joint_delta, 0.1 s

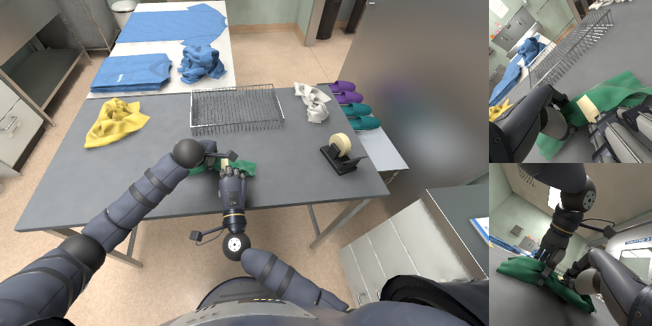R joints -5 4 -49 97 -102 -49 103, 480 19 893, 88 7 -46, 47 -8 88, 0, tips 15 41 125, 21 51 126, 5 48 126, -13 47 122, -28 49 110. L joints 32 20 -49 102 13 -78 42, 545 61 857, 2 -1 -100, -99 17 -2, 14, tips 15 -29 124, 21 -58 125, 4 -58 125, -13 -53 122, -27 -58 109. Torso joints 736. Base. Head -6 54. Camera 123 -7 1438, 58 -6 -81, -10 -99 0

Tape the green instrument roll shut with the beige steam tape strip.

R497500496500496496502500t502523491i498487495m500494497r500500500l500500500 L500500500500500499500498t500498500i500500500m500500500r500500500l500500500 B500500500 E499500
